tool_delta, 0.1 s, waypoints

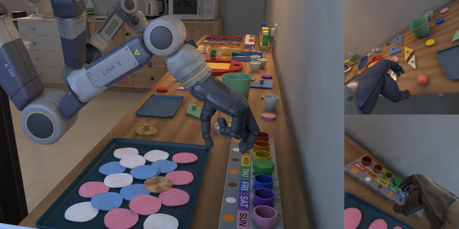R 103 294 636, 0 100 0, 98 0 -21, 49, tips 15 16 125, 23 78 126, 6 80 126, -10 41 66, -21 39 60. L -52 287 1337, 0 100 0, -99 0 -14, 50, tips 15 -14 124, 24 -80 126, 6 -80 125, -10 -41 66, -21 -39 59. Base. Camera 384, 0 35 94, 100 1 0

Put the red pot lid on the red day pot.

R481433507502501500501t500500500i500500500m500498499l500500500 L544495542500500500501t500500500i500500500m500500500r500500499l500500499 B500499500
